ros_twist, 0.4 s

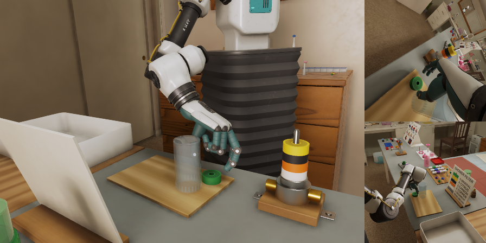R 460 -342 50, 17 -12 -98, 58 81 0, 52, tips 15 13 125, 24 81 126, 6 81 126, -10 41 66, -22 40 59. Camera 964 -538 296, -93 24 -27, 26 96 -5

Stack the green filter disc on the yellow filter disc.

twist: {linear: {x: -0.003, y: 0.001, z: -0.054}, angular: {x: 0.00, y: 0.00, z: 0.00}}
gripper: {position: 0.052}
thumb: {thumb_x: 0.000, thumb_y: 0.000, thumb_z: 0.000}
index: {index_x: 0.000, index_y: 0.000, index_z: 0.000}
middle: {middle_x: 0.000, middle_y: 0.000, middle_z: 0.000}
ring: {ring_x: 0.000, ring_y: 0.000, ring_z: 0.000}
little: {little_x: 0.000, little_y: 0.000, little_z: 0.000}
